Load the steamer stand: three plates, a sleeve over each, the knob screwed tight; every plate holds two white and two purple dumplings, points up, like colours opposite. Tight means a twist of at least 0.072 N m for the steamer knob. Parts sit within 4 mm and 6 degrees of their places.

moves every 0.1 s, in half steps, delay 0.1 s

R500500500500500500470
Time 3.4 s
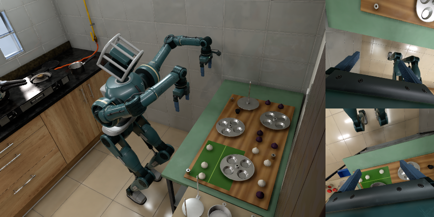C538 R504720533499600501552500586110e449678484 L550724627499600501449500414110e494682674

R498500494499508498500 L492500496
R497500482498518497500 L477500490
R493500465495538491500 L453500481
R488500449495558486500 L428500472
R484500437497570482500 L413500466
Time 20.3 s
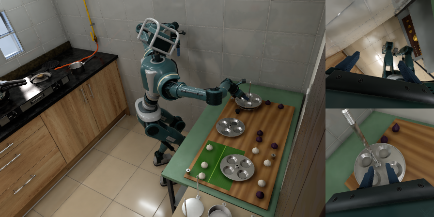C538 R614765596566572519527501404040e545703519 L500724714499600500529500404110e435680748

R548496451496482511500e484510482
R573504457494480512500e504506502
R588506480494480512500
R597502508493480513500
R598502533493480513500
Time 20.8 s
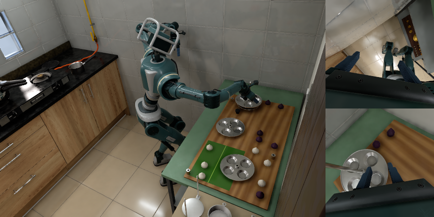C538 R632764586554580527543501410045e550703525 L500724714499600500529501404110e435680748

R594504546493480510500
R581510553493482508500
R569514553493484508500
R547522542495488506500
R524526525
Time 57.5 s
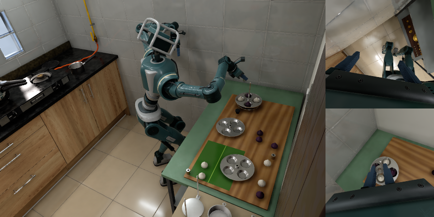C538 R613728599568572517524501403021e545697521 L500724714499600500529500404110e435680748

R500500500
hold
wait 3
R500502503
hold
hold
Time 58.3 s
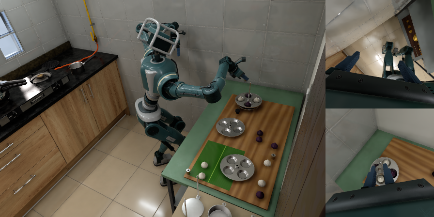C538 R613728600568571517524500403021e546697522 L500724714499600500529501404110e435680748

hold
R511500501
R524500505
R535500509
R540502510
R532504508
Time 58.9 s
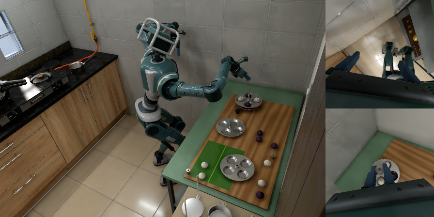C538 R619728601568572517524500403021e549696525 L500724714499600500529501404110e435680748

R519508505
R508516501
R500522500
R500520500
R500514500
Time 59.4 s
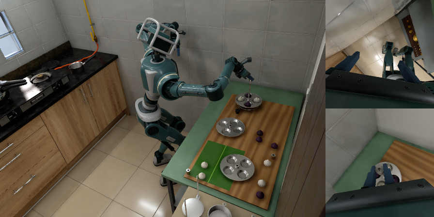C538 R622732602568571517524500403021e550698526 L500724714499600500529501404110e435680748

R500508500
hold
hold
hold
hold
R500514500
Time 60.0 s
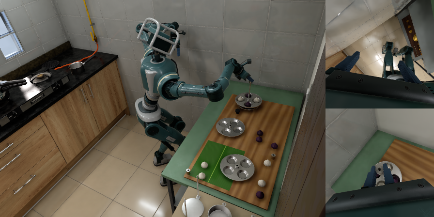C538 R622734602568571517524501403021e550698526 L500724714499600500529501404110e435680748

R500532500e499506496
R500552500e502510499
R500564500
R500570500
R500572500
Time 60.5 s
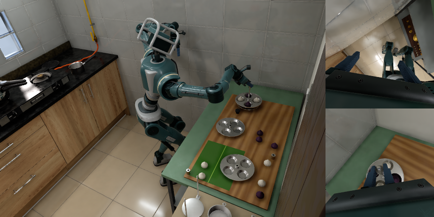C538 R622748602568571517523501403021e551703526 L500724714499600500529500404110e435680748

R500570500
R500568500
R498562501e506518505
R500550500e505514504
R500534500e503510500
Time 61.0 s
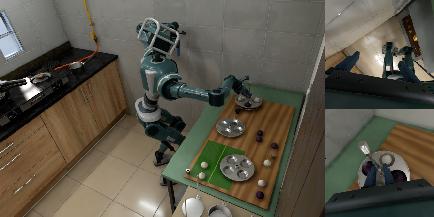C538 R622765602568571517523501403021e552708527 L500724714499600500529501404110e434680748

R500522500
hold
R500504500500500500514
R500502500
R500498500
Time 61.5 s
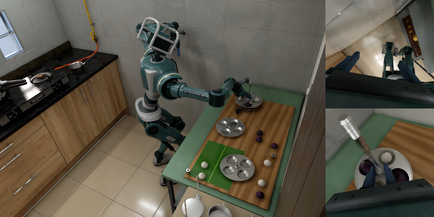C538 R622769602568571517523500403034e553710527 L500724714499600500529501404110e435679748

hold
hold
hold
R488490497
R471480492500498500500
R451464485500494500500
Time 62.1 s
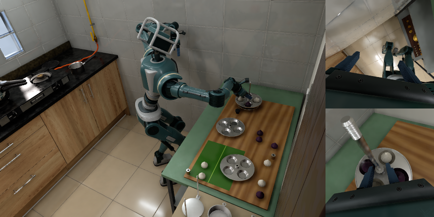C538 R620767602568571517524501403035e551709525 L500724714499600500529500404110e435679748

R435448482500488500500
R436442479500480500500
R446442479501472502500
R460450478500468503500
R470458478498466501500
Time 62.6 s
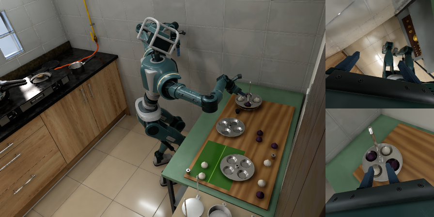C538 R605752596564571529541501409035e536708511 L500724714499600500529500404110e435679748

R472468471500464500500
R472478461500464500500
R471490449500464500500
R468504439500464500500
R466516426500464500500e418540472
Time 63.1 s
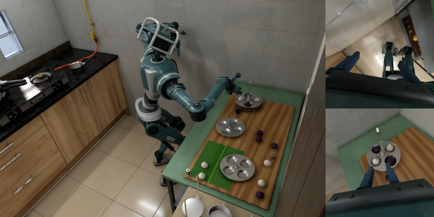C538 R597746587552571547566501425035e522712502 L500724714499600500529500404110e435679748

R464526417500464500500e419544477
R461532416500464500500
R461536419500464500500
R462542421500462500500
R464544427499462498500
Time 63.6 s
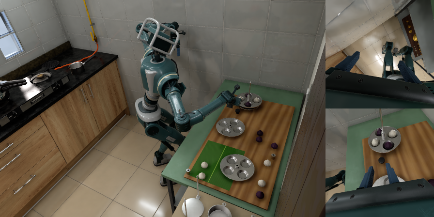C538 R586754562531570564589502454035e500723496 L500724714499600500529500404110e434680748

R466548433497464500500
R468552439498468501500e490510500
R478546459500478500500e496510501
R490534480499490498500
R497520492497496500500
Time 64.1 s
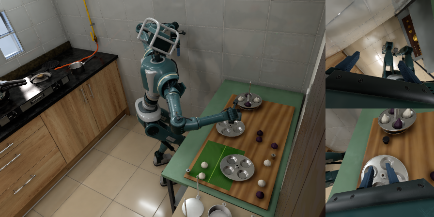C538 R578766547514570570598501480035e497725496 L500724714499600500529501404110e435680748

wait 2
R500500500500500500500
hold
R500502500
R500512500
R501526502
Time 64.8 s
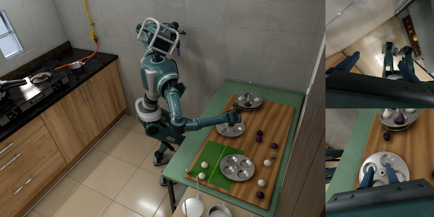C538 R578769546513570570598501481035e497725496 L500724714499600500529500404110e435680748

R501540502500498500500
R500546500
R499536498
R500522500
R500510500
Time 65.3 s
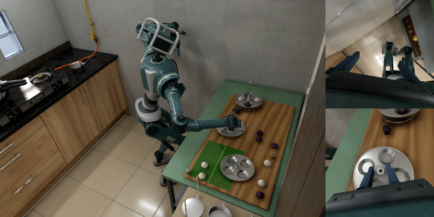C538 R578778547512570570598501482035e499724496 L500724714499600500529501404110e435680748

hold
hold
R500500500500500500466
hold
hold
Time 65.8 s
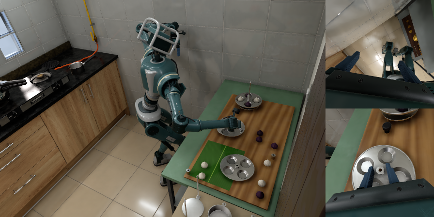C538 R578779547512570570598501482026e499724496 L500724714499600500529501404110e435680748

hold
hold
hold
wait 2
R500490500
R501474502500502500500
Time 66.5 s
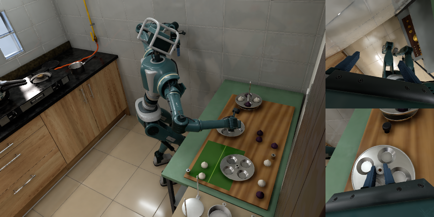C538 R578778547512570570598501482021e499724496 L500724714499600500529501404110e435680748

R502450509500506500500e487508500
R503432520500510500500e484508499
R505426536500518500500e484506499
R506430551500526500500e487504500
R509438564502532499500
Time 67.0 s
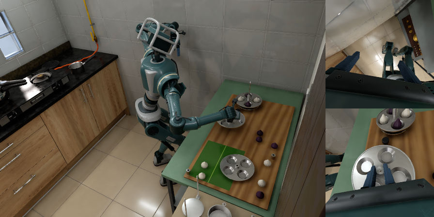C538 R579762554522571567595501468021e495725496 L500724714499600500529501404110e435680748

R510446573502534499500
R512450574501536502500
R510450573501538502500
R510452573502538499500
R509452574502538499500
